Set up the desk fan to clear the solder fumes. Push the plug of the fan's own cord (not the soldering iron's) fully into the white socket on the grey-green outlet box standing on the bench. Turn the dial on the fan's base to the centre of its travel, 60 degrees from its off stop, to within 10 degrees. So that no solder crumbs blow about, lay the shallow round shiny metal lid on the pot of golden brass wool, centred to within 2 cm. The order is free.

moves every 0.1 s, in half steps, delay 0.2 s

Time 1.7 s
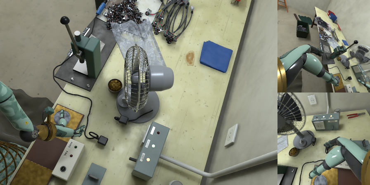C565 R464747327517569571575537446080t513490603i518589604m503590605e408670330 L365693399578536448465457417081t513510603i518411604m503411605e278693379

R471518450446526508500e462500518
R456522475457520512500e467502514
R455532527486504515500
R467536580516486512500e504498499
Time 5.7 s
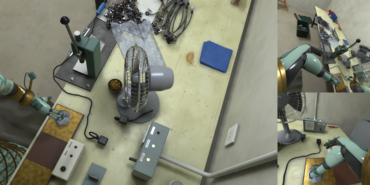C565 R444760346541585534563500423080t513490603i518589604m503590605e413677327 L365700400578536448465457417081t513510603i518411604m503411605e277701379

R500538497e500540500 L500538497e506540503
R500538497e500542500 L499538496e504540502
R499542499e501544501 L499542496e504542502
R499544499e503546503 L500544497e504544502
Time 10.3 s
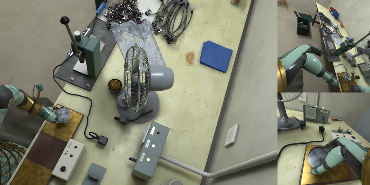C565 R445780347540585535565501424048t513498605i513580606m505536557e413696325 L365720399578536448465457417081t513510603i518411604m503411605e278720379

R579494555499468499500i499494501m501500497
R585502558500466497500
R586504557501466499500
R583504557501466499500
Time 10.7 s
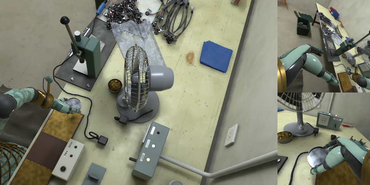C565 R461778359531585542580500440048t513498605i513580606m506536554e420698321 L365720400578536448465457417081t513510603i518411604m503411605e278720379

R582504555501466499500t501506501m500501499
R582504558501464499500
R582504558501464499500
R582506558501466499500
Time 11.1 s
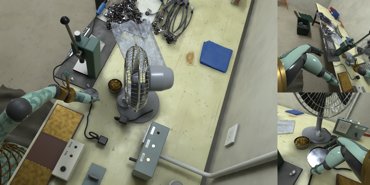C565 R479778372518585549593501463048t513498605i512580606m506537553e429706321 L365720399578536448465457417081t513510603i518411604m503411605e278720379

R575504556501468499500
R569502553501470499500
R557510540503476497500
R543524523503484497500
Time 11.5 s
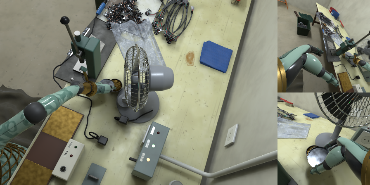C565 R496779386506585552599501487048t514498605i512580606m506537553e438722324 L366720399578536448465457417081t513510603i518411604m503411605e278720379

R522532510501492499500
R504534499
R494522497
R493508498
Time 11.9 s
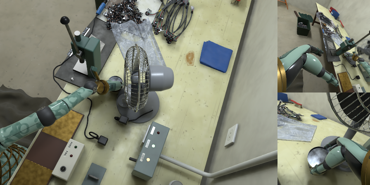C565 R503786389502585553600501495048t514498605i512580606m506537553e440736327 L366720399578536448465457417081t513510603i518411604m503411605e278720379

hold
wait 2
Rt499506500i501494501m500501500
Rt499504501i500496501
Rt500501500i500499500m500499500
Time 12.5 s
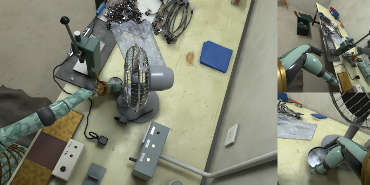C565 R502787389502585553600501495048t514498605i512580606m506537553e440737327 L366720399578536448465457417081t513510603i518411604m503411605e278720379

R493496495t500499500i499501500m500499500
R493494495t501498500i500502499
R493492495t501497500i500504499
R490484492t500497500
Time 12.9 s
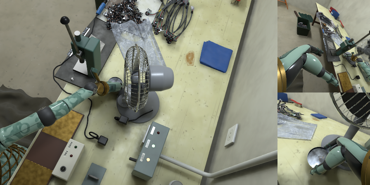C565 R502786389502585553600501495051t513495605i512580606m506537553e440736327 L366720399578536448465457417081t513510603i518411604m503411605e278720379

R488476484501500499500i500504499
R492472464510498499500t499498499i500504499m500500504
R501474448518496500500t499498499i500504499m500500505
R512484438524494500500i500504499m500500505
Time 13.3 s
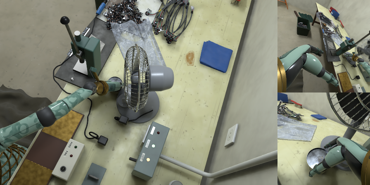C565 R502783387503584554600500495055t514492604i512584605m506537553e442729322 L365720400578536448465457417081t513510603i518411604m503411605e278720379

R519494434527494500500t500498499m499500505
R520496436527494500500m499500505
R517498441526494499500t500499500
R514498453521494500500m500500502
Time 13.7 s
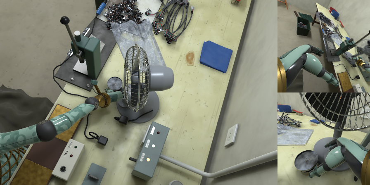C565 R506780374500572569600501499059t513490603i512588604m505537560e446729304 L366720399578536448465457417081t513510603i518411604m503411605e278720379

R510494464516496499500
R503494479
hold
hold
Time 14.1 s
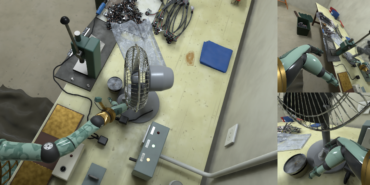C565 R509779365497562579600501503060t513489603i512589604m505537562e448738293 L366720399578536448465457417081t513510603i518411604m503411605e278720379

hold
hold
R500504500t500501500i501499500
R507510505t500505501i501496501
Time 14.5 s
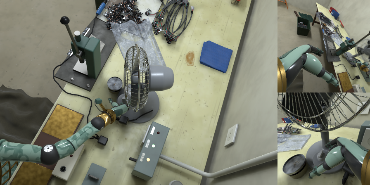C565 R509779365497562579600501503060t513489603i512589604m505537562e448738294 L365720399578536448465457417081t513510603i518411604m503411605e278720379

R508512506t500506501i500491501
R508512506t500508501i500491501
R507510507t500507500i500493500
R505512506i500494500
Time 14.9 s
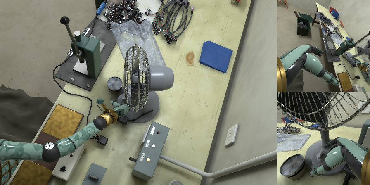C565 R512781367497562579600501503052t513495604i513582605m505537562e448741298 L366720399578536448465457417081t513510603i518411604m503411605e278720379

R504512504t500505500i500494500
R501510501t500506500i500494500
R501510501t500506500i500494500
R501510501t500505500i500494500
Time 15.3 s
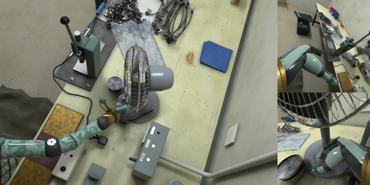C565 R514784368497562579600501503041t513502604i513574605m505537562e448745302 L366720399578536448465457417081t513510603i518411604m503411605e278720379

R497506500t500504500i500494500
Rt500504500i500495500
Rt500504500i500495500
Rt500504500i500495500
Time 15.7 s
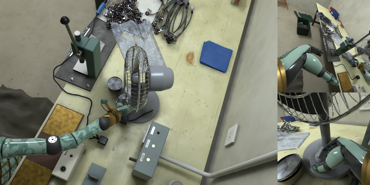C565 R515786369497562579600501503031t513508604i513566605m505537562e448747304 L366720399578536448465457417081t513510603i518411604m503411605e278720379

Rt500505500i500496500
Rt500505500i500496500
Rt500504500i500496500
Rt499504500i499496500
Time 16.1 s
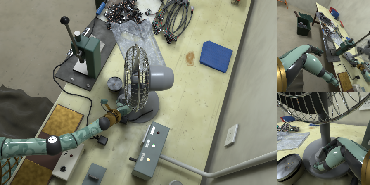C565 R515786369497562579600501503023t513513604i513561605m505537562e448747304 L366720399578536448465457417081t513510603i518411604m503411605e278720379

Rt499504500i499496500
Rt500504500i500501500
Rt500504500
Ri501494499
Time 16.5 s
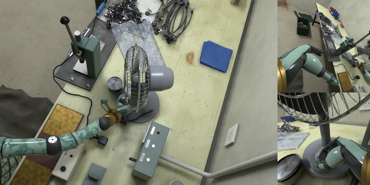C565 R515786369497562579600501503018t513518605i513560605m505537562e448747304 L365720399578536448465457417081t513510603i518411604m503411605e278720379

R496498498t501514497i502483496m500500498
Rt502523493i503475492m500500497
R494498500500506500500t501520495i502481494
R492498500500512500500t500512497i501489497m500500497
R490500501500514500500t501514496i502487496
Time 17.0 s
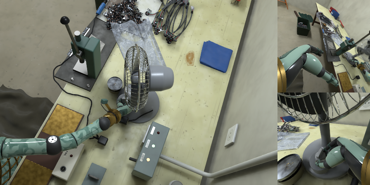C565 R515786369499562579600501501015t513519604i512557605m505537560e448746304 L366720399578536448465457417081t513510603i518411604m503411605e278720379

R490502504500514500500t502517495i503483495m500500497
R490504504500512500500t502519495i503480494
R489504502499514501500t502520494i503477492m500500497
R492502500499518501500t502522493i504474490
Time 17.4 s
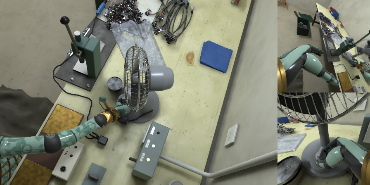C565 R514786369507561579600500491014t513521604i513558605m505537557e447739306 L365720399578536448465457417081t513510603i518411604m503411605e278720379

R496500498499522501500t503522493i505472489m500500498e475462571
R494500497499524501500m500501498
R493502498499528501500t503523492
R492504497499536501500
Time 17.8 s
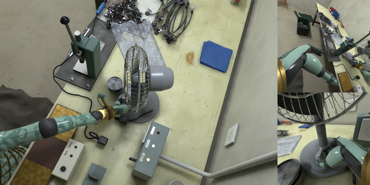C565 R514786369519562576597501476014t512521604i512558605m505537554e443730319 L365720400578536448465457417081t513510603i518411604m503411605e278720379

R492502500500540500500
R491500502500540500500
R490500501500540500500
R489500502500538500500t503523492i505476491m500500499
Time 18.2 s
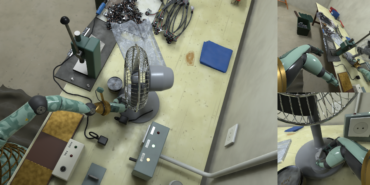C565 R514786369539562568587501450014t512520604i512557605m505538553e430733340 L365720400578536448465457417081t513510603i518411604m503411605e278720379

R490500504500538500500t502518495i503480494
R491500502500540500500t502520494i502478492
R493498504499540499500t502523493i498475490e507526493
R491500502500538500500t504524492i503474489e522530486
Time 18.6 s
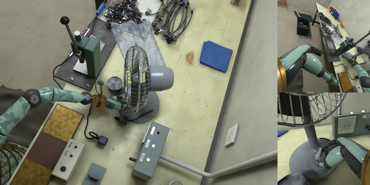C565 R514786369558562553568501426014t512520604i514558606m505538552e424739345 L366720399578536448465457417081t513510603i518411604m503411605e278720379

R493500501500524500500
R493500498500508500500
hold
hold
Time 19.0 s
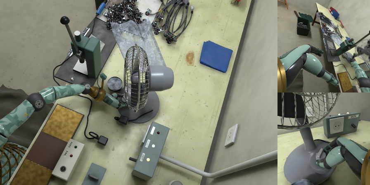C565 R514786369567562541553499415014t512520604i512557605m505538552e427743343 L366720399578536448465457417081t513510603i518411604m503411605e278720379

Rt503521493i504478492
R493498498t501509498i501491498
Rt500499500i500501500
R492494497t500498500i499502500
R483474491499496501500t500497500i500502500e493460504
R477458483496490501500t500496500i500502500e483432508
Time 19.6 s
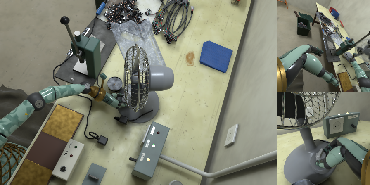C565 R514785369567562541553500415017t512519604i512560605m505538552e426742344 L365720399578536448465457417081t513510603i518411604m503411605e278721379

R476468479487472506500t500491500i500510500m500499504e482430500
R477484475477456510500t501490500i501510500m500499505
R480494475472450511500t501493500m500500505
R483496475472448511500m500500505
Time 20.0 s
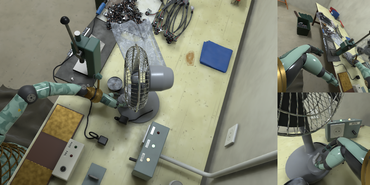C565 R509779366555569547569494428028t512511604i512568606m505537555e422727344 L365720399578536448465457417081t513510603i518411604m503411605e278720379

R483496475474448513500m500500505
R481496476474448513500
R483496478474448510500
R483496478474448510500m500500501e529468452
